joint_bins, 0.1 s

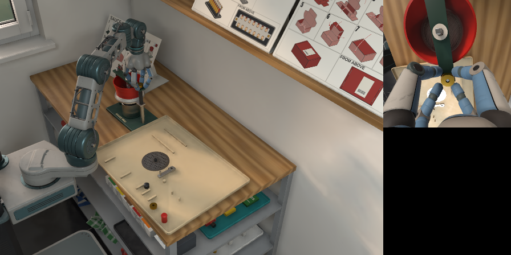R joints 34 -66 28 63 14 89 68, 582 120 231, 0 0 -100, 64 -77 0, 34, tips 0 -27 157, 26 0 157, 0 26 157, -26 0 157. Torso joints 594. Base. Camera -183 -1283 1263, 47 62 -63, 80 -60 1

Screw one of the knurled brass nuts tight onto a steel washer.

129 127 130 124 121 130 93 53 128 128 128 128 128 128 128 128 128 128 128 128 127 128 128 128
